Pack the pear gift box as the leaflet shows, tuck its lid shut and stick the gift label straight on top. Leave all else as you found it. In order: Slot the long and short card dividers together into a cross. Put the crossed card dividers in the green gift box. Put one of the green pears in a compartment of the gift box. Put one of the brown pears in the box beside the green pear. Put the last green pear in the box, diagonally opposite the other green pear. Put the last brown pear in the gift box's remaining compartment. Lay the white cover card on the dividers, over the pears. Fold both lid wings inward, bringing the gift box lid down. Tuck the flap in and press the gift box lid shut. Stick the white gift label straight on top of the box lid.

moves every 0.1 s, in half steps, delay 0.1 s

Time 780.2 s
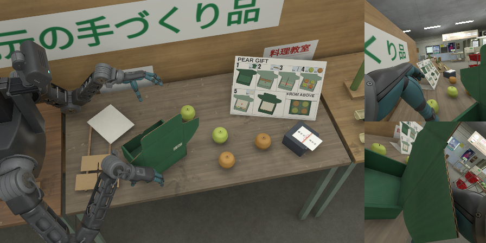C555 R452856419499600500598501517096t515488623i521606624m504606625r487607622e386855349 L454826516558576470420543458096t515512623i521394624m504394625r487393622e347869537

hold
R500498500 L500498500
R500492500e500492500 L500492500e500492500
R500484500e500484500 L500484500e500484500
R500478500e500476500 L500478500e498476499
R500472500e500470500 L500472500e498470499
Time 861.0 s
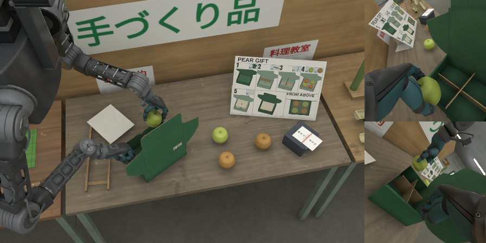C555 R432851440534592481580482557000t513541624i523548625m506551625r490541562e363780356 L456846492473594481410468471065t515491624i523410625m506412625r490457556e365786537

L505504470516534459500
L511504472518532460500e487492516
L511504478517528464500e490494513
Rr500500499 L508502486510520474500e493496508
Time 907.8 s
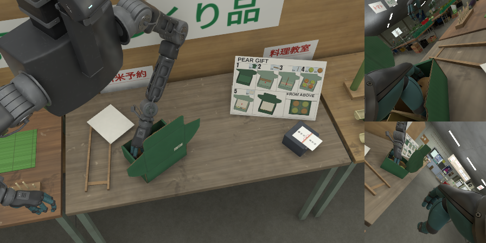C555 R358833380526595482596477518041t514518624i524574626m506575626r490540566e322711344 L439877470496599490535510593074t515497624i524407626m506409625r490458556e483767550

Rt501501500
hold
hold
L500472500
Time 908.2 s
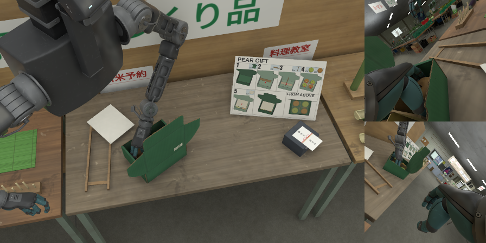C555 R355832379527595484595476519040t515519625i524574626m506575626r490540566e322710344 L438877470496599490535510593075t515497624i524406626m506409625r490458556e483767550

L501444498
L503430499i500498499
L500432500
L498432499
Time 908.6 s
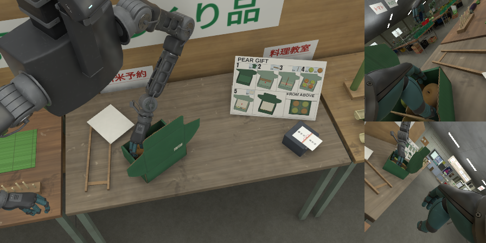C555 R355832379527595484595476519040t515519625i524574626m506575626r490540566e322710344 L438864470496599490535510593075t515497624i524405625m506409625r490458556e491761552

L500436500
L500460500t500501500i500504500r500501504
L500486500r500502506
Lr500502506
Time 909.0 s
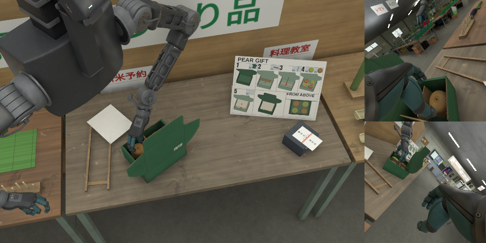C555 R355832379527595484595476519040t515519625i524574626m506575626r490540566e322710344 L438855470496599490535510593074t515498624i524408625m506409625r490459560e495757553

Lr500501506
L500500500r500500504
L498498493497500501500
L496492473493498502500e503510488
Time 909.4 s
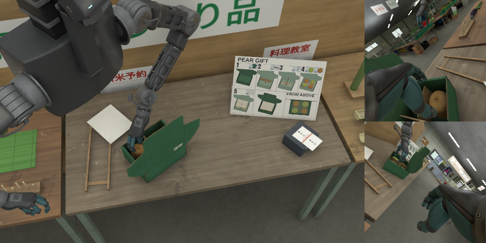C555 R355832379527595484595476519040t515519625i524574626m506575626r490540566e322710344 L438855469496599490535511593074t515498624i524409625m506409625r490460565e495757553

L490484444488498502500e504522474
L485472412484496502500e503534460
L477460385477496504500e500542446
L472444364473496504500e501548432
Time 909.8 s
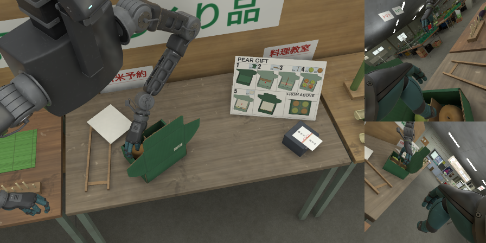C555 R355832379527595484595476519040t515519625i524574626m506575626r490540566e322710344 L435850453495598479532522592074t515498624i524409625m506409625r490460566e496763545

L465424349467498506500e503550417
L458406341463500507500e506550403
L449386340458502507500e507542389
L441370345456504508500e507534378
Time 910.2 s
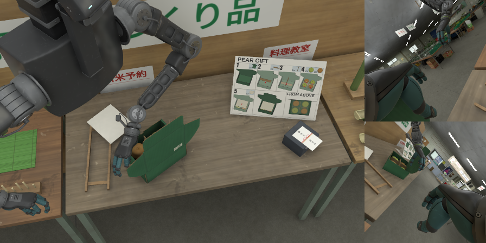C555 R355832379527595484595476519040t515519625i524574626m506575626r490540566e322710344 L427832420491589455531546583074t515498624i524409625m506409625r490460566e497773526

L432358361457506511500e505522373
L426354383457510511500e504512370
L422354404457512511500e503500374
L419360427461514511500e500492380
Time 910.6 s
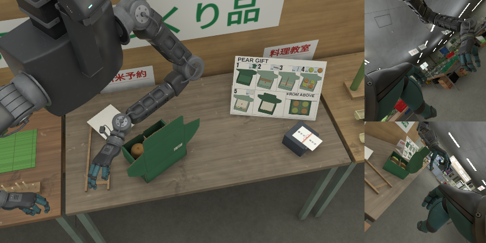C555 R355832379527595484595476519040t515519625i524574626m506575626r490540566e322710344 L414805395483573433531568566074t515498624i524409625m506409625r490460566e498776506

L421370449466514510500e498484392
L429388468468516509500e497478404
L438408482474514507500e495478421
L450430491481512505500e494480439
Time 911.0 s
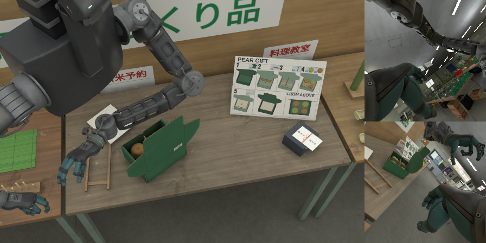C555 R355832379527595484595476519040t515519625i524574626m506575626r490540566e322710344 L398779385471553421532584545074t515498624i524409625m506409625r490460566e498773483

L462452498488510504500e495484457
L481474499492506503500e498490478
L494490500
hold
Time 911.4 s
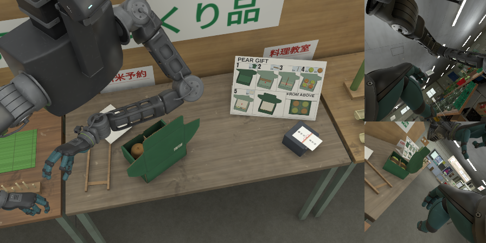C555 R355832379527595484595476519040t515519625i524574626m506575626r490540566e322710344 L391770384466546418532588536074t515498624i524409625m506409625r490460566e497769473

hold
hold
B500500502
B500500505
B500500510
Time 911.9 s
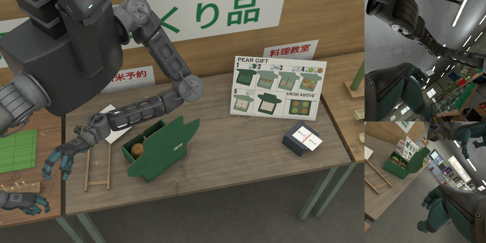C555 R356832378527595484595476519040t515519625i524574626m506575626r490540566e323710344 L392770384466546418531588536074t515498624i524409625m506409625r490460566e497769473

B500500516
B501501522
B501501527
B501501532
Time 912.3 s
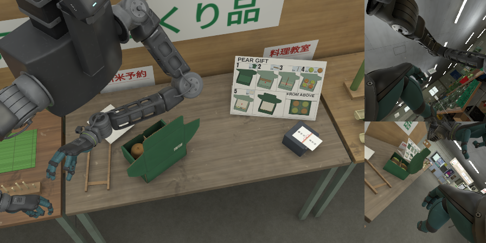C555 R361832376528595485594476525040t515519625i524574626m506575626r490540566e330710339 L397770383471546416529588538074t515498624i524409625m506409625r490460566e497769479

B501501537
B501501543
B502501547
B502502552
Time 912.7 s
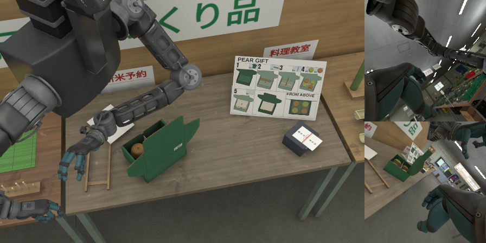C555 R372832371529595489590476536040t515519625i524574626m506575626r490540566e346710331 L407770383481546413525588541074t515498624i524409625m506409625r490460566e495769490

B502502556
B502502561
B503502564
B504502568
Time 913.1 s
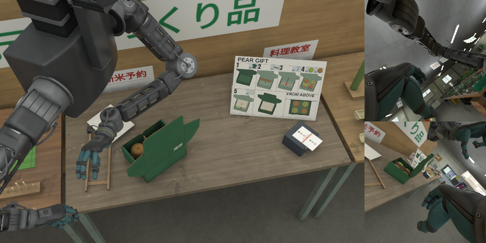C555 R389832367531595494583476551040t515519625i524574626m506575626r490540566e370710323 L421770384496546411517588545074t515498624i524409625m506409625r490460566e490769505

R502500501 B504502572
B504502576
B504502578
B505502581
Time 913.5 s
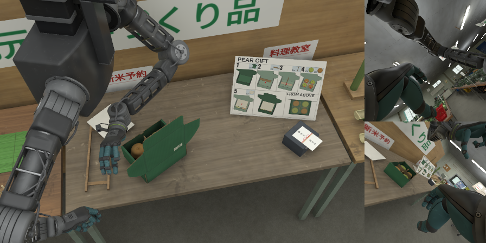C555 R409832366531595500572476565040t515519625i524574626m506575626r490540566e394710319 L437770389512546412509588547074t515498624i524409625m506409625r490460566e484769517

B506502583
B506502585
B506501587
B506500589
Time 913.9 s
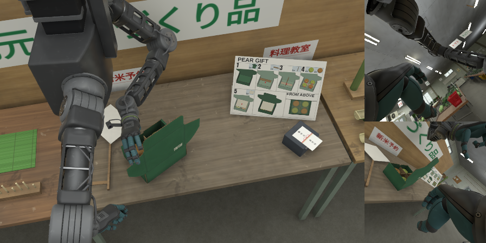C555 R438832370530595508552476582040t515519625i524574626m506575626r490540566e440710322 L459770400536546419496588548074t515498624i524409625m506409625r490460566e467769537

B507500590
B507501591
B507500591
B507499591
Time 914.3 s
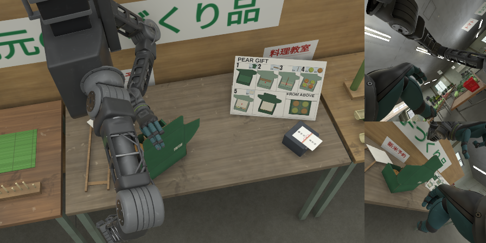C555 R461832379528595515532476592040t515519625i524574626m506575626r490540566e469710331 L474770412553546429485588546074t515498624i524409625m506409625r490460566e454769547

B507498591
B507498591
B506498590
B506498589
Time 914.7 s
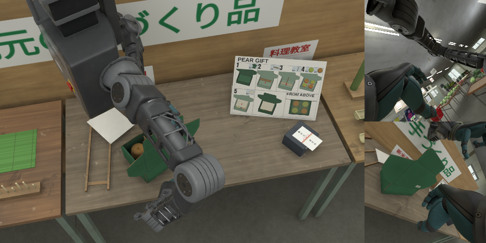C555 R484832394523595521507476597040t515519625i524574626m506575626r490540566e505710350 L489770430570546445474588540074t515498624i524409625m506409625r490460566e433769555

B506497587
B505497585
B505497583
B504497581
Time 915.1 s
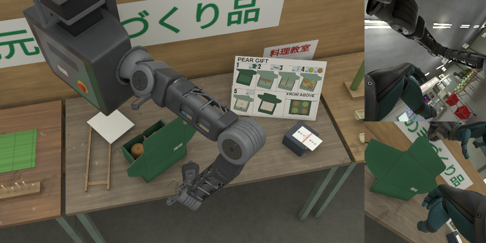C555 R502832413517595526483477596040t515519625i524574626m506575626r490540566e533710376 L497770449581546464465588532074t515498624i524409625m506409625r490460566e413769557

B504496578
B503497575
B503497571
B502497568
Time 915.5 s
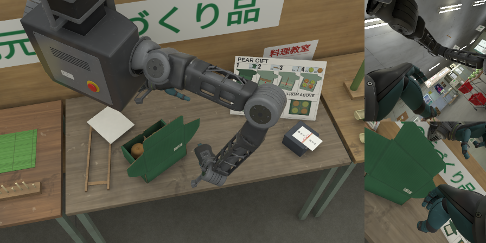C555 R514832436510595530460476588040t515519625i524574626m506575626r490540566e555710411 L501770469588546485458588523074t515498624i524409625m506409625r490460566e390769552

B502497564
B502497560
B502498556
B501498552
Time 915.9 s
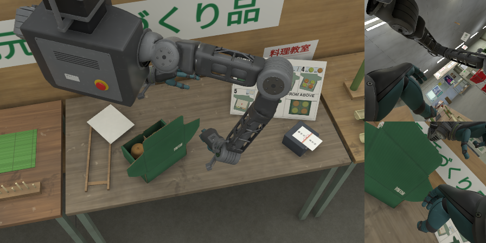C555 R519832452504595531445476580040t515519625i524574626m506575626r490540566e564710436 L500770483589546501454588515074t515498624i524409625m506409625r490460566e376769545

B501498547
B501498542
B501498537
B500499532
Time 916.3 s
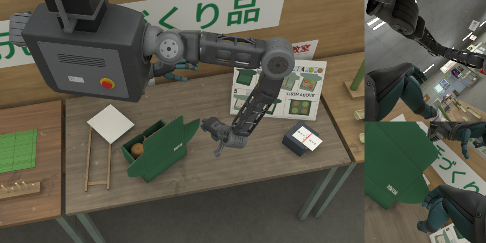C555 R521832465500595531435476573040t515519625i524574626m506575626r490540566e568710454 L498770493588546512453588509074t515498624i524409625m506409625r490460566e368769539

B500499526
B500500521
B500500516
B500500510
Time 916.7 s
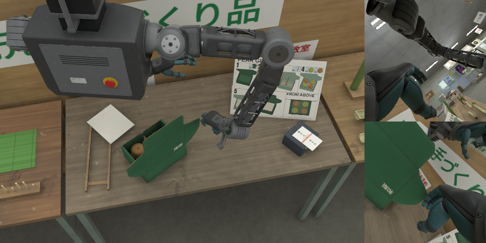C555 R521832470499595531431476569040t515519625i524574626m506575626r490540566e568710462 L497770497587546517453588506074t515498624i524409625m506409625r490460566e364769536

B500499505
hold
hold
hold
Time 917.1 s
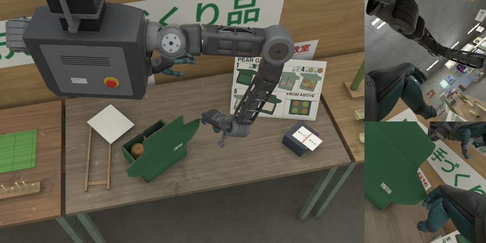C555 R521832472498595531430476568040t515519625i524574626m506575626r490540566e568710464 L496770498587546518452588506074t515498624i524409625m506409625r490460566e363769534

R504500523498504488500 L482518502505494498500t500496500i500504500m500503500
R511500549495510474500 L462538504510486496500t500487500i500513500m500512500
R515502575491516462500 L439560506513478494500e447524466
R518502589490518455500 L430572509516474491500t500488500i500512500m500512500
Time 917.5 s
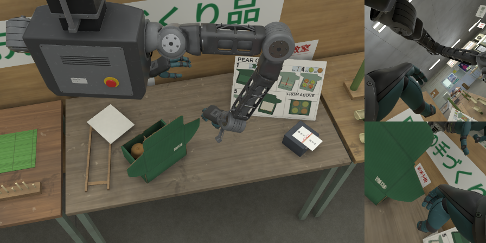C555 R524832480515595528432489573040t515519625i524574626m506575626r490540566e568707466 L489777499586542529454589507054t515488624i524419625m506419626r490460566e356772530

R510502594487516456500 L425576505522476494500t500490500i500511500m500511500
R495504593485514462500 L424572502526480500500t500492500i500505500m500506500
R478510588481510473500 L425566498531486508500t500498500i500504500m500505500
R459514583478506485500 L428560497535490514500t500497500
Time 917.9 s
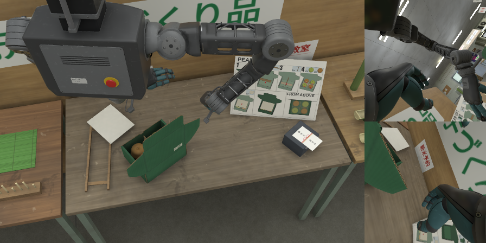C555 R524833499542590515440514579040t515519625i524574626m506575626r490540566e568709466 L474791501581535548453587516036t515478624i524428625m506428626r490460566e345774524

R440516575475502497500 L431554494538496519500i500503499m500503499e450482502
R427516570474498505500 L432548492539498526500t500501500i500501500m500501500e451478504
R415518567473496513500 L434546493540500529500t500499500
R408520565472494517500 L435544489541502531500m500499500
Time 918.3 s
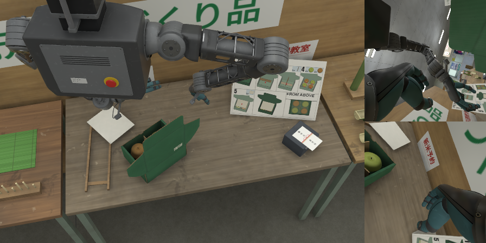C555 R510837514540592499440527575040t515519625i524574626m506575626r490540566e566726463 L459801500574533559439570537033t515478624i524430625m506430625r490460566e334770524

R400522562470494522500 L438540488542506534500
R395524559470492527500 L438538488542506536500
R390524555471492529500 L438538488542506536500
R389524551473492530500 L439538486544506537500e437480464
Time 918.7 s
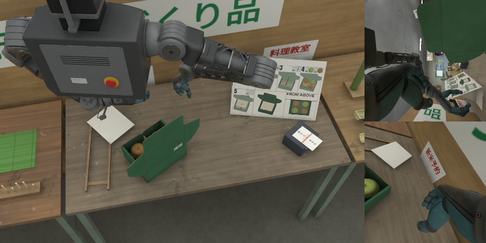C555 R488842525524595481431530566040t515519625i524574626m506575626r490540566e557749469 L446809497568532565427539557032t515477624i524430625m506430625r490460566e323766522

R387526546477492530500 L439536486545508539500e438482456
R387528541482490529500 L439536485544508541500e446480462
R388530533488490530500 L441534487544508541500e457480472
R389530529495490530500 L442534488544510541500e462480472
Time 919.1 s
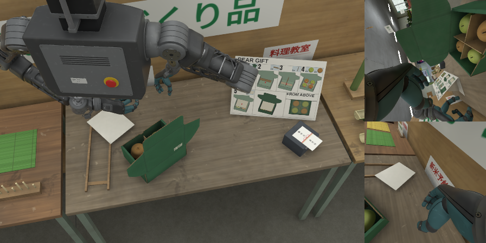C555 R466846533507595469422525558040t515519625i524574626m506575626r490540566e547762478 L435816495564530571425503566032t515477624i524430625m506430625r490460566e314763516

R388534518502490529500 L441536487542510540500e460484460
R387534509509488527500 L441536487540512540500e466484465
R387538496517488528500 L441538487539512541500
R389540486528488528500 L442538490539512543500e479488477
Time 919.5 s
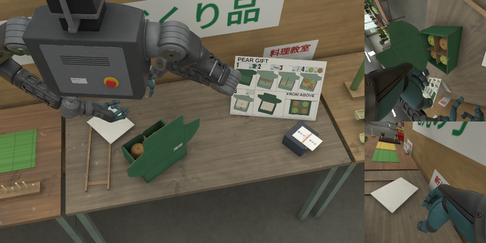C555 R439854536488596473414504550040t515519625i524574626m506575626r490540566e530776484 L421824492562527574438458567032t515477624i524430625m506430625r490460566e305758508

R388544473536488527500 L441540492537514543500e480490475
R386546461543490528500 L441540492533516541500e484490481
R403540464542492525500 L448536496526514536500e488494482
R427530471534494518500 L462528498519510529500e490496483
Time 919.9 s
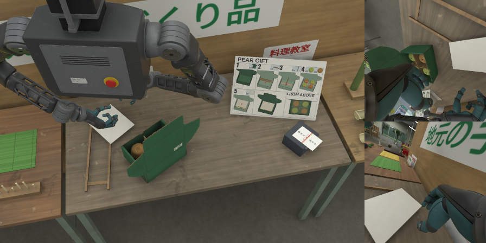C555 R416863530471596498412474541040t515519625i524574626m506575626r490540566e519782481 L409832490562527574461429559032t515477624i524430625m506430625r490460566e302756503

R443524480526494515500 L472524500515508523500
R445520480523494513500 L474522500512508520500
R460520486520496510500 L469526503512510524500
R480512492 L458536503513516533500e499496502
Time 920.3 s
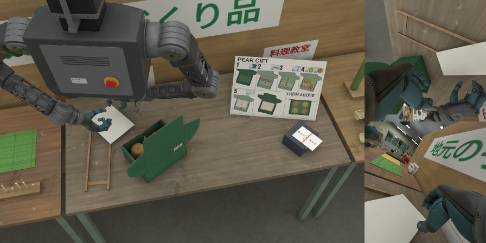C555 R405868527462592513414460532040t515519625i524574626m506575626r490540566e514782493 L402837490562531572477419554032t515477624i524430625m506430625r490460566e301756502

L451546504509520542500e498496499
L447554509502522548500
R499500497 L447560514497524551500
L449564521490524552500e517506533
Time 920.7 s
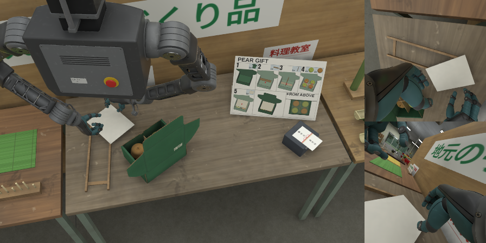C555 R404868527462591514414459531040t515519625i524574626m506575626r490540566e513781495 L391849491560548564513416552032t515477624i524430625m506429625r490460566e302756505

L453564522486524552500e524512533
L456560519485522550500
L467548517486518540500
L478532511492512527500
